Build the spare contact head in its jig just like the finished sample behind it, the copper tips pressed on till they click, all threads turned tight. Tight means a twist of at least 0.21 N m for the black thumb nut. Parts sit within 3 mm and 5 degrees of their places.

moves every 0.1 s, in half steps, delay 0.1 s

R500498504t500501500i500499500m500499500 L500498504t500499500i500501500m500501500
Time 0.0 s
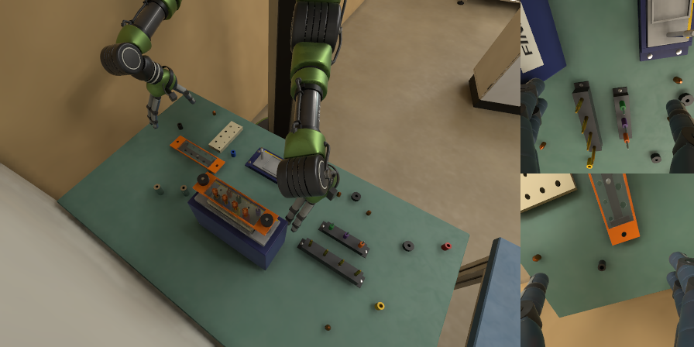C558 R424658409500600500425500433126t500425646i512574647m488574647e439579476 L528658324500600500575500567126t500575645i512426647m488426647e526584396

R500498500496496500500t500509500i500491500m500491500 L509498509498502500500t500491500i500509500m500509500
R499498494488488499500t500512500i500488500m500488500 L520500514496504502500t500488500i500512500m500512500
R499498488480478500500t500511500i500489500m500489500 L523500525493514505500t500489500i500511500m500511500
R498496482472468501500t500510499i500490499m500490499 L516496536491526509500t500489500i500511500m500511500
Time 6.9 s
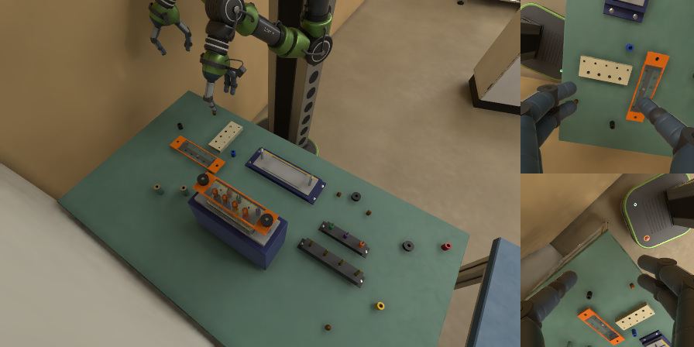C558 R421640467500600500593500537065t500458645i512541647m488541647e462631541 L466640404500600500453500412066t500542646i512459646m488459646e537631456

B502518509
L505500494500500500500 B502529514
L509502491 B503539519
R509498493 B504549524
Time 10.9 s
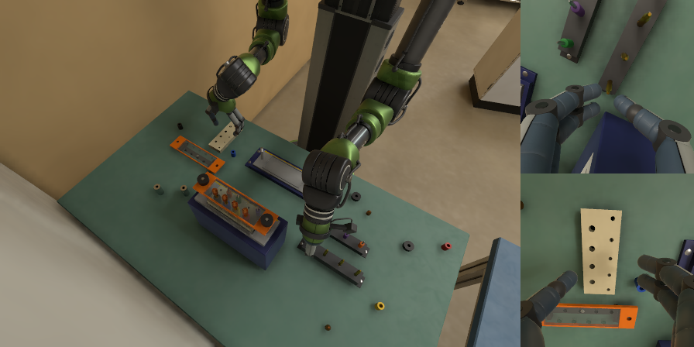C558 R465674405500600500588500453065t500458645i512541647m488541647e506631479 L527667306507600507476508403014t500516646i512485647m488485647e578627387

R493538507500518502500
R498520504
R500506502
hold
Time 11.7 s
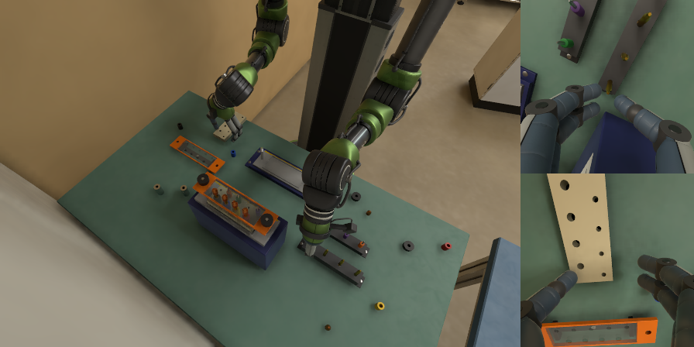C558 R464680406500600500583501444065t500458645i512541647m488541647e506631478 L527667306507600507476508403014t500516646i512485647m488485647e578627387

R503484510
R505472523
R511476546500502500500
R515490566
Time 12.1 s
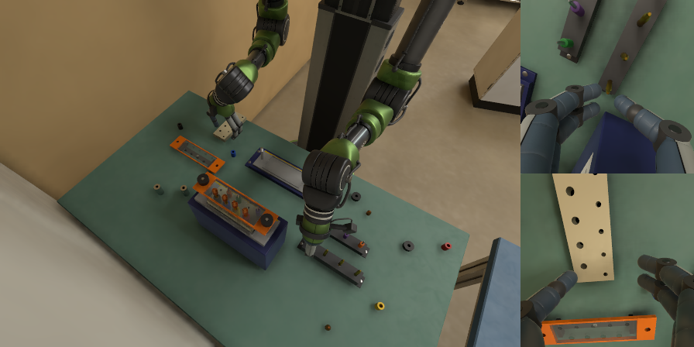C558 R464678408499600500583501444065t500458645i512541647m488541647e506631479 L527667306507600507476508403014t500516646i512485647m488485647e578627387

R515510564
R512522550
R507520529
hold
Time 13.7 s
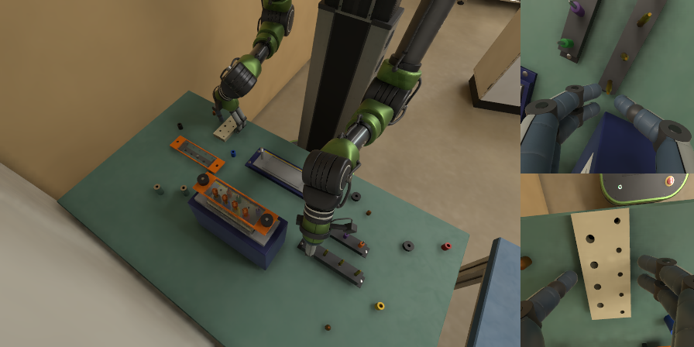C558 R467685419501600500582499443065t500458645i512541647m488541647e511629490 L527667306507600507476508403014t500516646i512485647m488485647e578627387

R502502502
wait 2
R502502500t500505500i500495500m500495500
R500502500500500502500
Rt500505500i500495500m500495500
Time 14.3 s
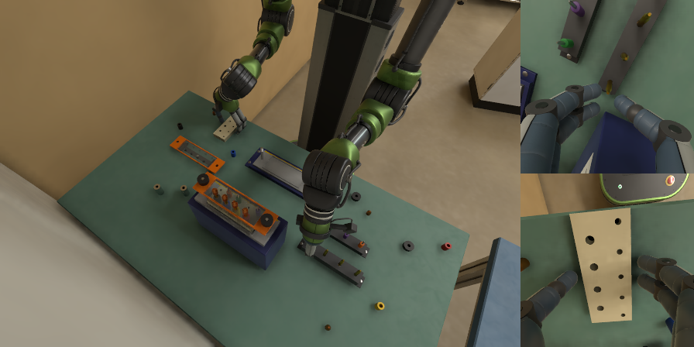C558 R467686419501600500582499443064t500459645i512540647m488540647e511629491 L527667306507600507476508403014t500516646i512485647m488485647e578627387

Rt500505500i500495500m500495500
Rt500505500i500495500m500495500
Rt500505500i500495500m500495500
Rt500501500i500495500m500495500
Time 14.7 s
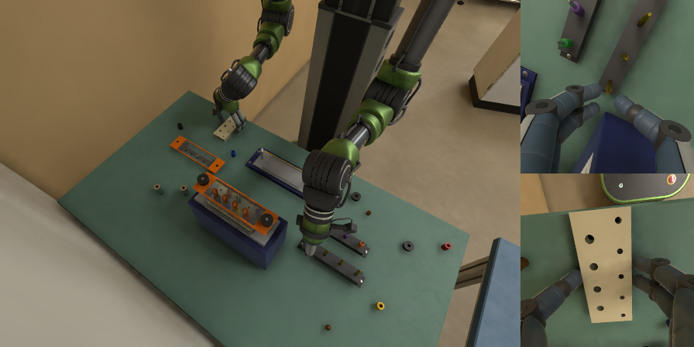C558 R466686419500600500582500443051t500465646i512534647m488534647e510629491 L527667306507600507476508403014t500516646i512485647m488485647e578627387

R502496500t500503500i500498500m500498500
R504474500500498500500t500509498i500493499m500493499
R506446497500492500500t500516496i500489497m500489497
R518420484500480500500t500518495i500487497m500487497
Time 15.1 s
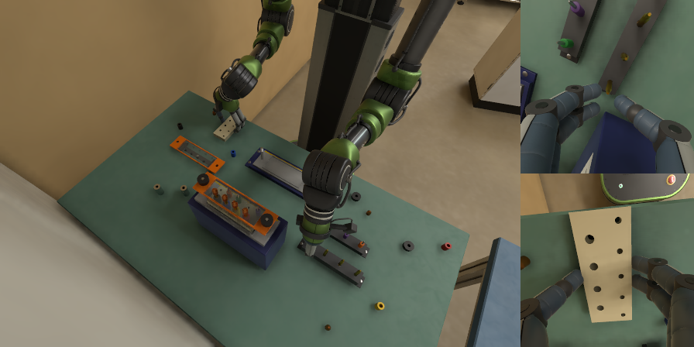C558 R467684419500600500583500444048t500467645i512532647m488532647e510629491 L527667306507600507476508403014t500516646i512485647m488485647e578627387

R529408471500466500500i500486497m500486497
R543416457500458500500
R550432449500454500500
R555450444500452500500
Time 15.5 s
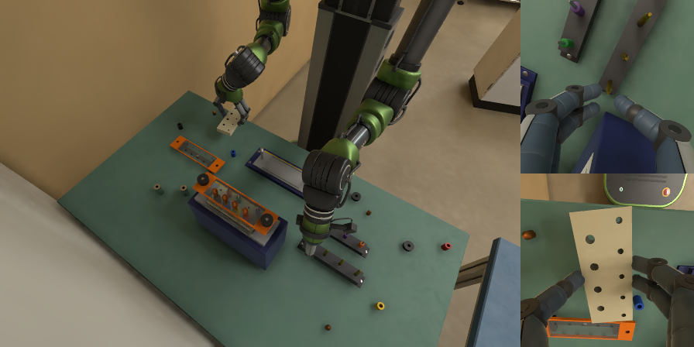C558 R472670414500600500592500460046t500468645i512532647m488532647e508629490 L527667306507600507476508403014t500516646i512485647m488485647e578627387

R555460442500450500500
R557468442500450500500
R557474442500450500500
R559476442500450498500
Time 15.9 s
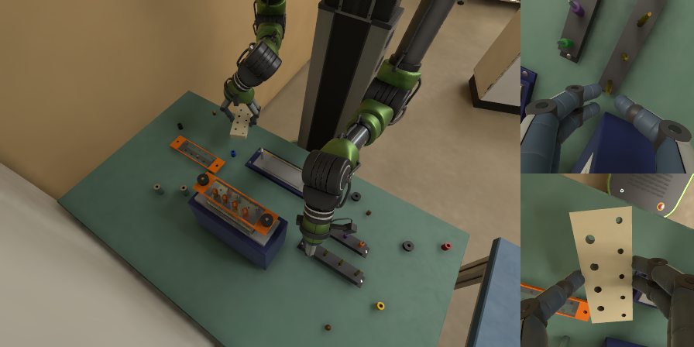C558 R481664404499600500599501487046t500468645i512532647m488532647e505630485 L527667306507600507476508403014t500516646i512485647m488485647e578627387

R559478442500450498500
R559478440498452498500
R557478440498452500500
R557478442498452500500
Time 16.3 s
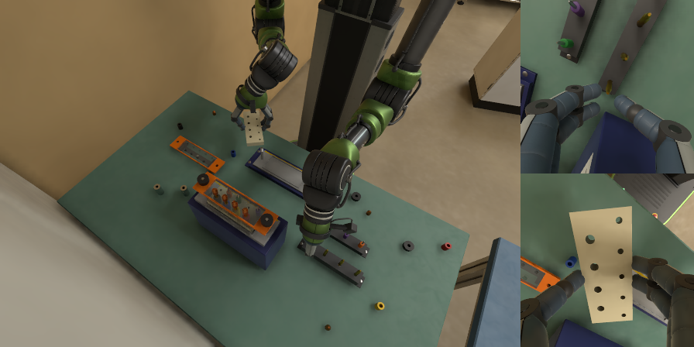C558 R490660394500600500599500516046t500468645i512532647m488532647e503631479 L527667306507600507476508403014t500516646i512485647m488485647e578627387

R557476442498450500500
R559478442500450498500
R557480440500450500500
R557488440500450500500
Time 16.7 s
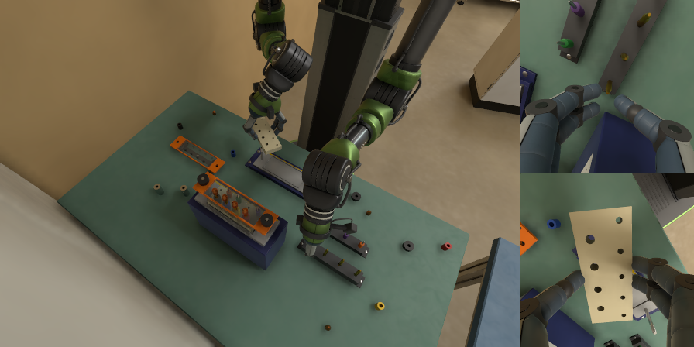C558 R499657384500600500590500543046t500468645i512532647m488532647e503631472 L527667306507600507476508403014t500516646i512485647m488485647e578627387

R557498442498452500500
R557518442498452498500
R555538446498452498500
R545570455500454498500
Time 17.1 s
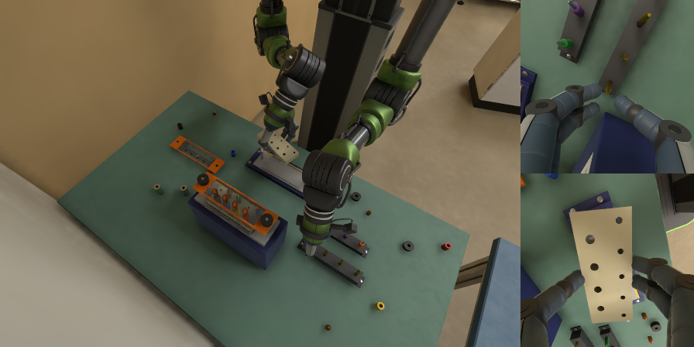C558 R509658373499600500575500566046t500468645i512532647m488532647e505631465 L527667306507600507476508403014t500516646i512485647m488485647e578627387

R536596466498458500500
R522600480498470500500
R511586493498482500500
R504556500
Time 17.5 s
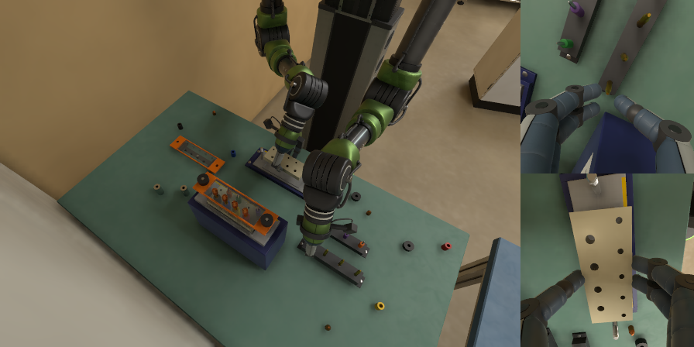C558 R514674367499600500558500582046t500468645i512532647m488532647e505631465 L527667306507600507476508403014t500516646i512485647m488485647e578627387

hold
hold
hold
R500500502
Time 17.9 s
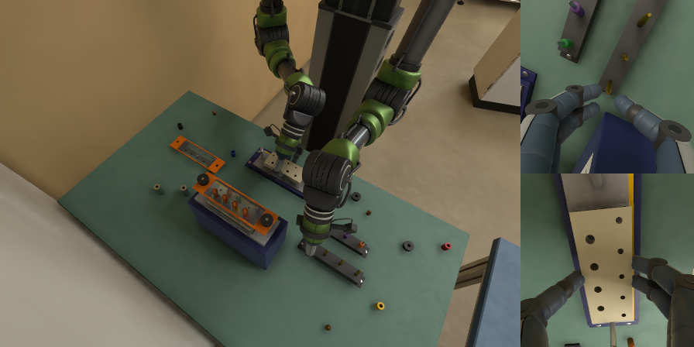C558 R515678367500600500557500582046t500468645i512532647m488532647e505631465 L527667306507600507476508403014t500516646i512485647m488485647e578627387

hold
R498500502498500502500
R498500502493500507500 L496500504
R498502504491500509500 L496506504
R500504504493500509500 L496516504
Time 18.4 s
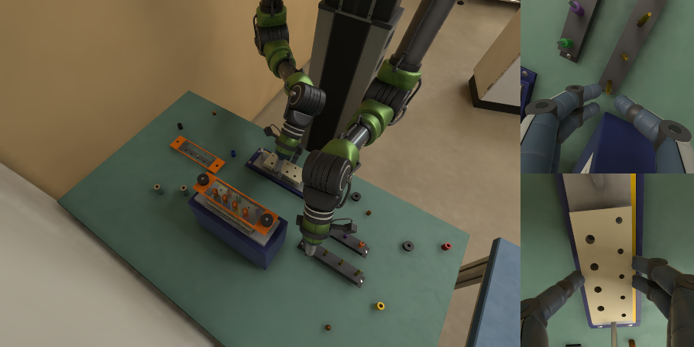C558 R514678367497600497557504582046t500468645i512532647m488532647e505631467 L527668306507600507476508403014t500516646i512485647m488485647e578627387

R500504502 L498526504
R500506502498500504500 L500532502
R502506502 L500536502
R504504502 L500534502
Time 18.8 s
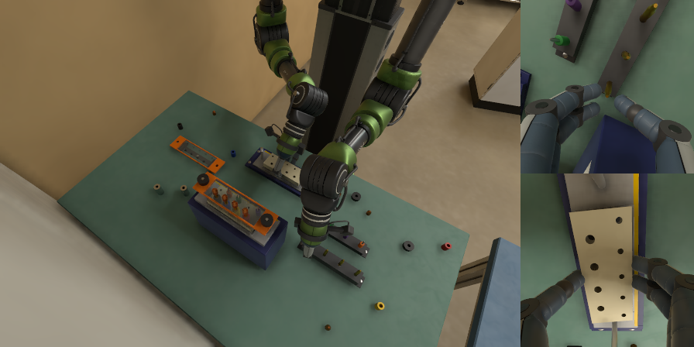C558 R514679367494600496557507582046t500468645i512532647m488532647e505631467 L527672306507599507476508403014t500516646i512485647m488485647e578627388

R506502503500500500500 L502526502
R504500502502500498500
R502502502503500494500 L502506502
R500502502505500491500
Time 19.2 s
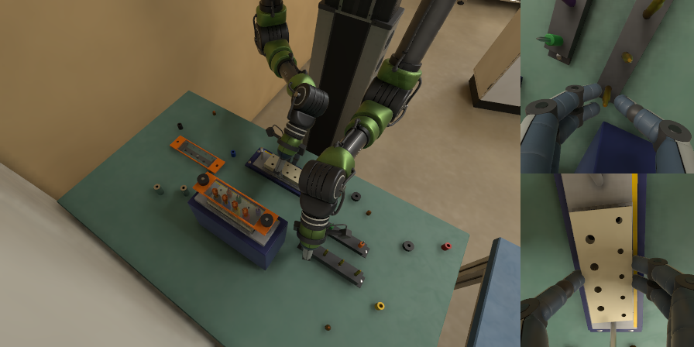C558 R515680367494600496557506582046t500468645i512532647m488532647e505631467 L527676306507600507475508403014t500516646i512485647m488485647e579628388

R498504500507500489500
R496504500507500491500
R498504500505500493500 L500498502
hold
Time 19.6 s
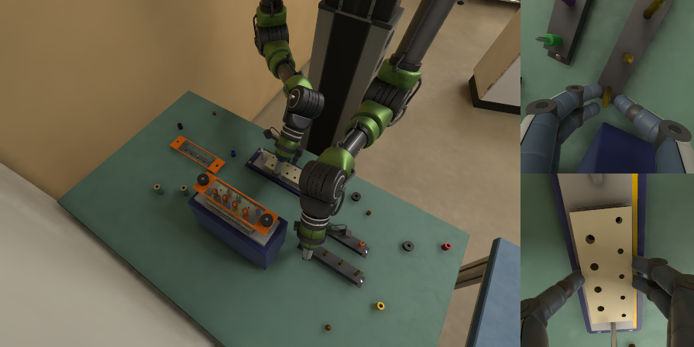C558 R514681367500600500557500582046t500468645i512532647m488532647e505631466 L527676306507600507476508403014t500516646i512485647m488485647e579628388

hold
R500500502
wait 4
L498498502
hold
hold
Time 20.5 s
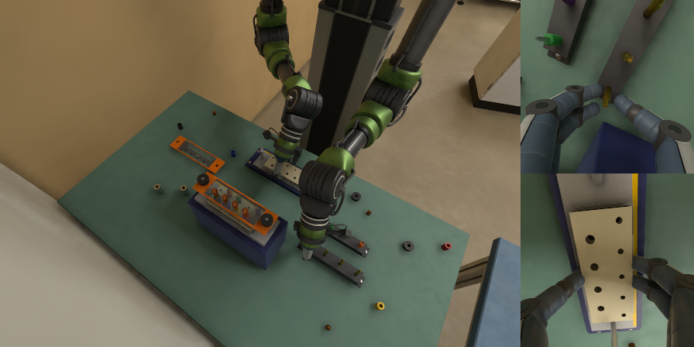C558 R514681367502600500557499582046t500468645i512532647m488532647e505631466 L526676306507600507476508403014t500516646i512485647m488485647e579627388

hold
Lt500495500i500504500m500504500
L502500504t500494500i500505500m500505500
Lt500494500i500505500m500505500
Lt500494500i500506500m500506500
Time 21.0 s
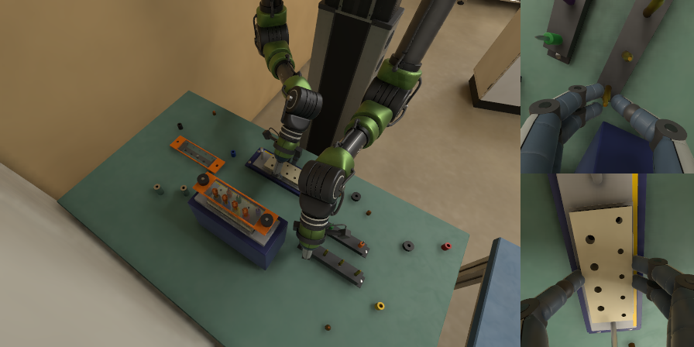C558 R514681367502600501557499582046t500468645i512532647m488532647e505631466 L527676306507600507476508403006t500512646i512489647m488489647e579627388

Lt500494500i500505500m500505500
Lt500499499i500501499
Lt500496498i500504498m500502499
Lt500494497i500507497m500502498
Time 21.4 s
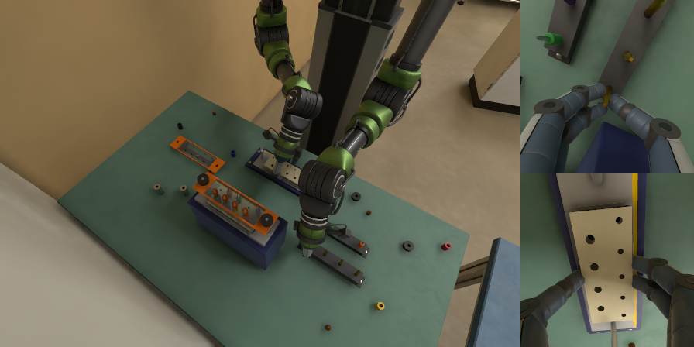C558 R514681367502600500557499582046t500468645i512532647m488532647e505631466 L527676306507600507476508403000t500509646i512490647m488494647e579628388

Li500506497m500502498
Li500507498m500502499
hold
Li500508497
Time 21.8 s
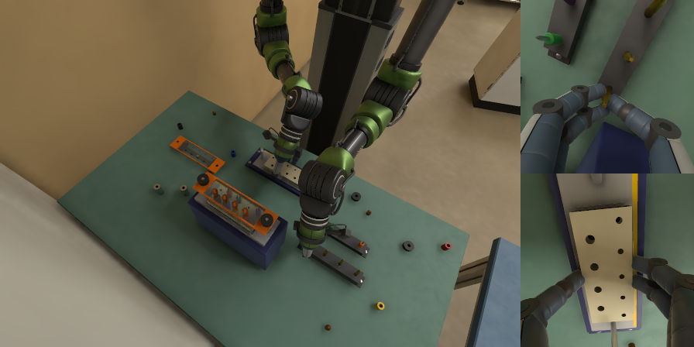C558 R514681367502600501557499582046t500468645i512532647m488532647e505631466 L527676306507600507476508403000t500508645i512490647m488496645e579628388

Rt500508499i500493499m500493499
Rt500501500i500499500m500499500 L500494500
Rt500498500i500501500m500501500 L500480500
Rt500497500i500503500m500503500 L500460500
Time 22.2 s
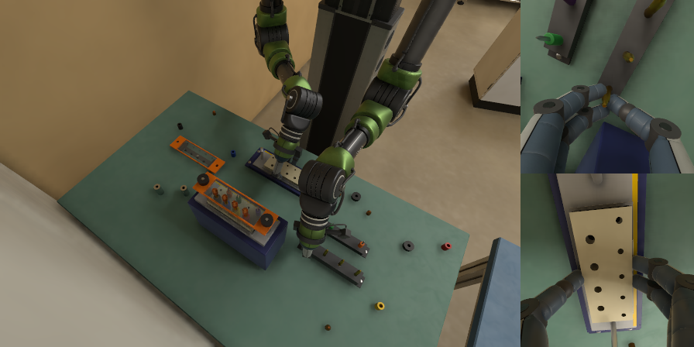C558 R514681367502600500557499582049t500467645i512533647m488533647e505631466 L527676306507600507476508403000t500508645i512490647m488496645e579628388

R500486502t500497500i500504500m500504500 L500438502
R500464502t500496500i500505500m500505500 L500420504
R494434503t500496500 L498420520500504500500
R483408506502504500500i500502500m500502500 L495434548502508500500
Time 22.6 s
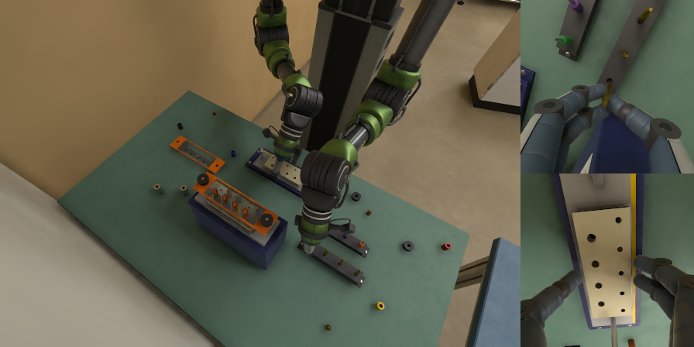C558 R514676367502600500557499582058t500463645i512538647m488538647e505631465 L526664307507600506475508403000t500508645i512490647m488496645e578627387

R456406511502506498500 L491456579502512498500
R424424515504510498500 L488476605500516498500
R396454514504512496500 L484490621500518498500
R378484508504514496500 L483500629500518500500
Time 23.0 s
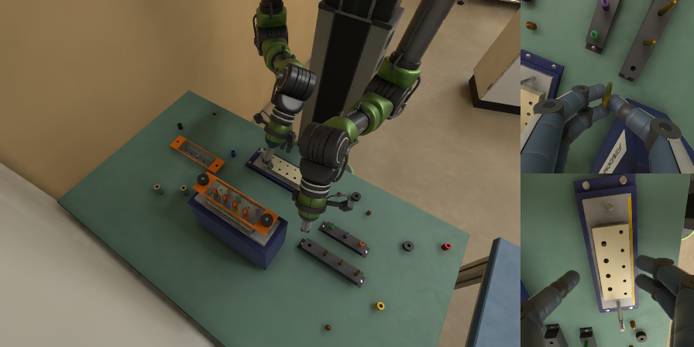C558 R506664369503600502560497580060t500461645i512538647m488538647e505631464 L525659319508599506469508405000t500508645i512491647m488496645e580629392

R371504497504514498500 L483506631502518500500
R368514489504514498500 L483510631502520500500
R370516479504512498500 L483514627502520500500
R370514473504512498500 L486520625502520500500
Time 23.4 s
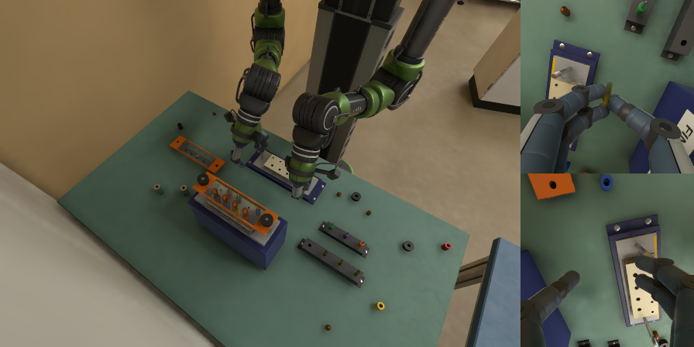C558 R485664368505600504566494575060t500461645i512538647m488538647e503631463 L522660340509599505458508409000t500508645i512491647m488496645e588631403

R371514465502512500500 L487528609502516500500
R374514461502510500500 L490534583502512500500
R374514457502510500500 L494530554502508500500
R377516454502510498500 L497520528
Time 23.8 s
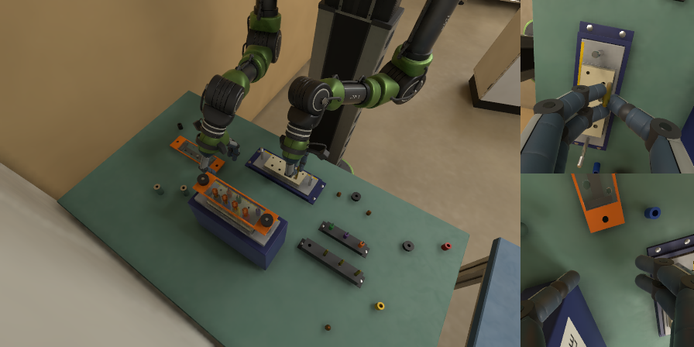C558 R464667362507600506570491570060t500461645i512538647m488538647e498630453 L520665357509599505451509414000t500508645i512491647m488496645e596631410

R379518450502510500500
R383522448502508500500
R399526454500508500500 L502500504
R422532465500506500500
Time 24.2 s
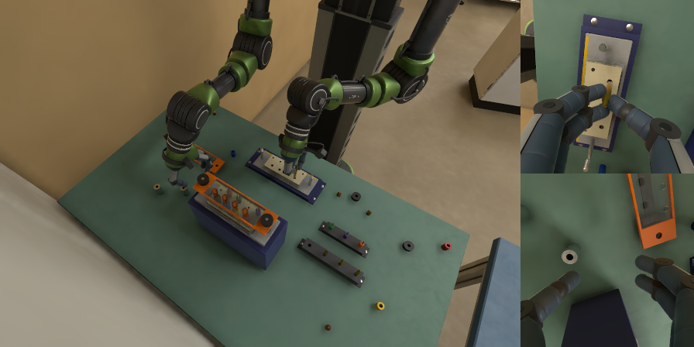C558 R443671354508599507574489566060t500461645i512538647m488538647e490625441 L520667359509599505449509414000t500508645i512491647m488496645e597631410

R450528478
R475518489
hold
hold
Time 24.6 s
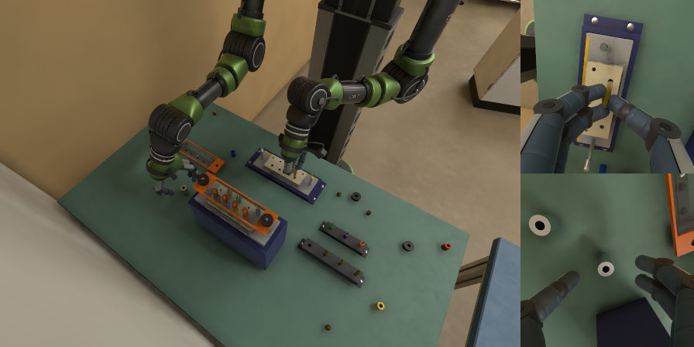C558 R435675350509599507575489565060t500461645i512538647m488538647e484622434 L520667359509599505449509414000t500508645i512491647m488496645e598631411

hold
hold
R502514500t500508501i500491500m500491500 L500500500498500498500
R502526500500502500500t500512501i500488500m500488500 L500502500498500496500
R502534500t500512500i500488500m500488500 L500504500
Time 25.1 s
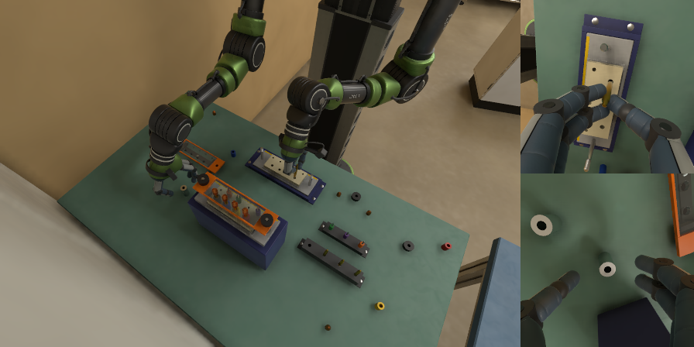C558 R435676350508599507575489565057t500463645i512537647m488537647e484621434 L520667359510599505449509414000t500508645i512491647m488496645e597631411

R502532500t500502499i500498499m500498499 L502506500
R502522502t500506498i500495499m500495499 L502510500
R502512502t500501500i500499500m500499500 L502510500
Rt500505500i500496500m500496500 L502508502
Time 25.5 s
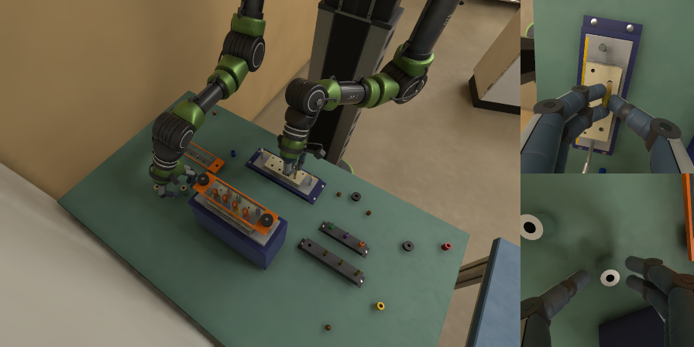C558 R435681350509599507576489564035t500474645i512526646m488526646e484621434 L520668359511599505450510414000t500508645i512491647m488496645e597631410

Rt500505499i500496499m500496499
Rt500502500i500497500m500497500
Rt500501500
Rt500499501
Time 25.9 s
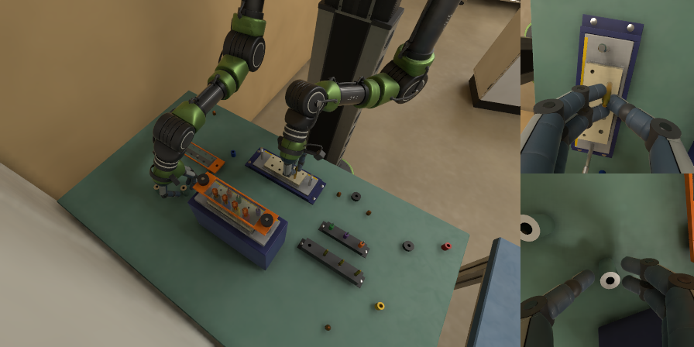C558 R435682350508599507576489564028t500477645i512522647m488522647e484621434 L520669359511599505450510414000t500508645i512491647m488496645e597631410

Rt500502500i500499500m500499500
Rt500499500i500500501m500500501
Rt500499500m500500501
R500496500m500501500
hold
Ri500500499m500500499 Lt500496498i500509496
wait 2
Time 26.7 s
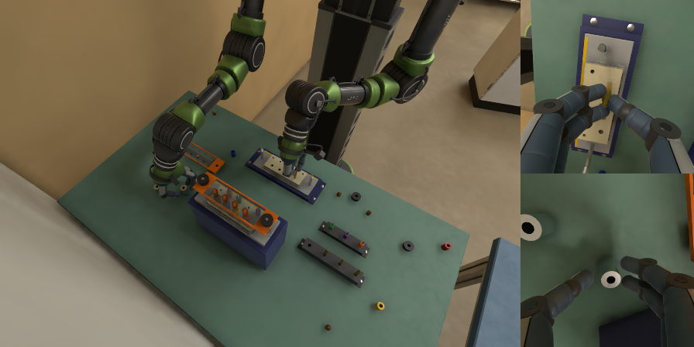C558 R435682350508599507576489564029t500477645i512523647m488523647e484621434 L520669359511599505450510414000t500508645i512491647m488496645e597631410

hold
L502504500
L502510500
L502516500
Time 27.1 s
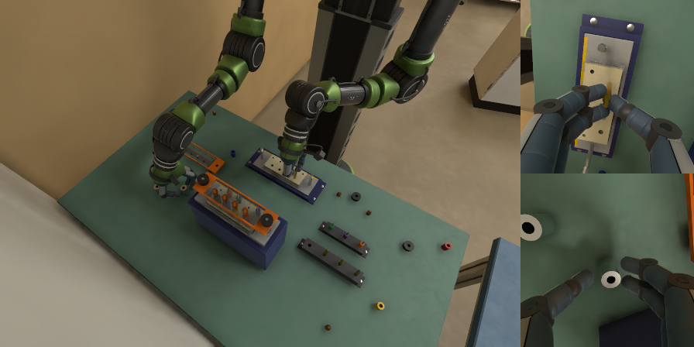C558 R435681350508599507576489564029t500477645i512523646m488523646e484621434 L520669359511599505450510414000t500508645i512491647m488496645e597631410

L500516502
hold
hold
hold
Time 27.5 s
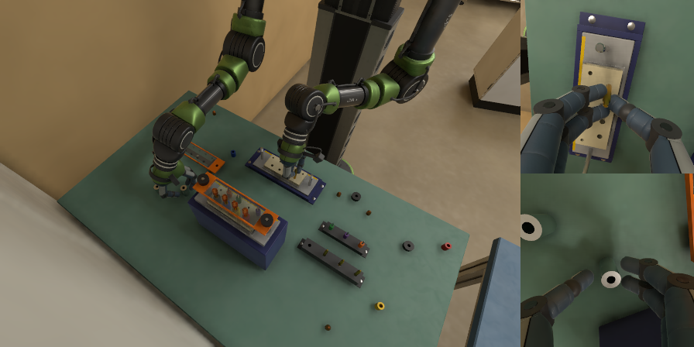C558 R435682350508599507576489564029t500477645i512523646m488523646e484621434 L520672359511599505450510414000t500508645i512491647m488496645e598631411

hold
R502500502t500504500i500496500m500496500 Lt500498499i500504498
R502502502 L502498500t500499500i500501500
Ri500496500m500496500 Lt500501500i500498500m500498500
Rt500504500i500496500m500496500 L502494500t500503500i500497500m500497500
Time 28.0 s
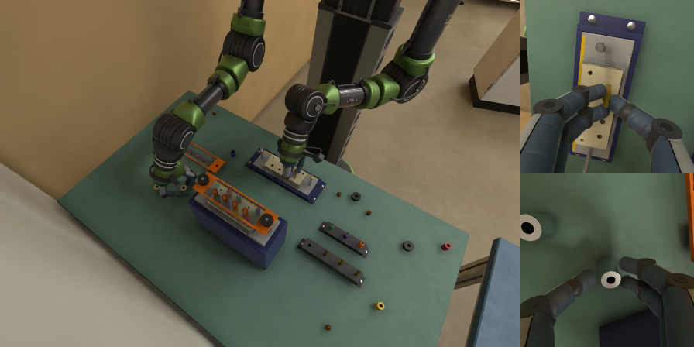C558 R435682350508599507576489564024t500479645i512520646m488520646e484621434 L520672359511599505450510414000t500509645i512490647m488496645e598631411

Rt500504500i500496500m500496500 L502472502t500504499i500496499m500495500
Ri500496500m500496500 L506448497500498500500t500506500i500495500m500492501
Rt500504500i500496500m500496500 L523428476500488502500i500497500m500492501
R502494502t500504500i500496500m500496500 L544424449500480504500m500494501
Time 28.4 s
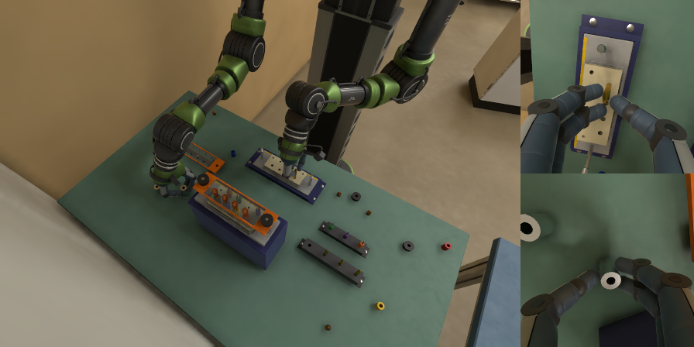C558 R435682350508599507576489564015t500483645i512516646m488516646e484621434 L520668359511599505450510414007t500513645i512486647m488492645e597631410

R506476505500498500500t500499500i500498500m500501500 L565438423498470504500
R515456508t500503499i500497499m500497499 L579456406498466504500
R542440519t500509496i500494497m500493497 L586474397496464504500
R573438531500496500500t500511496i500493497m500492497 L591484394495462506500
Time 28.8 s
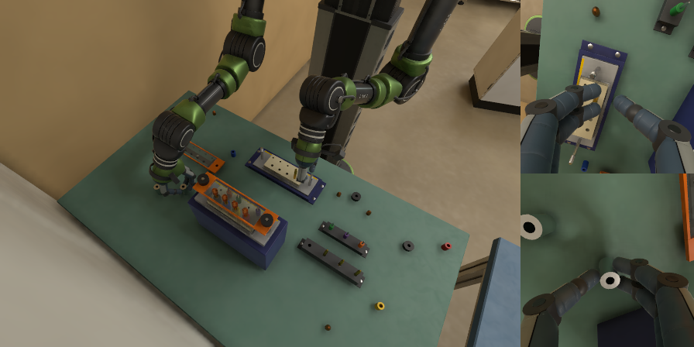C558 R435679350508599507576489565014t500484645i512514647m488515647e484622434 L528658348508600506462508408013t500516646i512485647m488486646e595631410

R602444542t500511495i500492497m500492497 L593490392493462505500
R616454546500494500500m500491497 L593490392494462503500
R623462546500494500500 L593492392494462503500
R628470545500494500500t500510496i500492497m500490496 L591494390494462503500
